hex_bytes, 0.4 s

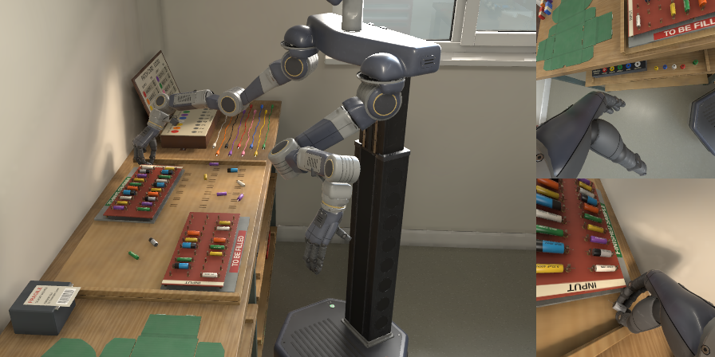R -472 937 2034, 1 100 0, -75 1 -66, 11, tips 15 33 125, 24 58 126, 6 58 126, -10 40 61, -21 39 55. L 149 830 1250, 37 91 20, 80 -42 43, 96, tips 15 12 123, 21 -106 124, 4 -106 125, -13 -107 122, -28 -104 102. Base. Camera 965, 0 44 90, 100 1 0

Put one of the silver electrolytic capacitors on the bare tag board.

8408026A68018057E6FFF8008008008008008008008008007F480C7EF7FE80E7EB8057FD7FE800800800000800800800800800800800800800800800800800800800800800800
